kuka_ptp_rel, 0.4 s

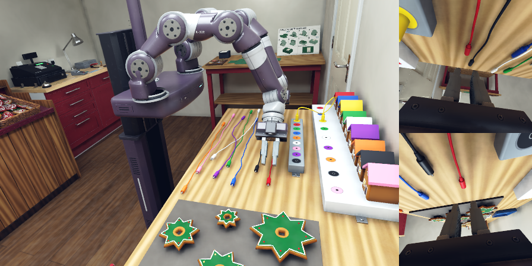R joints -14 49 33 73 123 -55 -30, 476 -242 925, 0 -71 -71, 100 1 0, 22. L joints -14 48 36 73 124 -56 -29, 467 247 924, -2 71 -70, -100 -1 1, 22. Torso joints 801. Base. Camera 543 -915 1359, -36 83 -43, 93 34 -11

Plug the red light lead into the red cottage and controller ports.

R: PTP_REL {A1 0.31, A2 8.33, A3 0.53, A4 -5.47, A5 -2.97, A6 2.14, A7 3.33}
L: PTP_REL {A1 0.34, A2 8.61, A3 0.03, A4 -5.85, A5 -2.03, A6 1.85, A7 3.15}
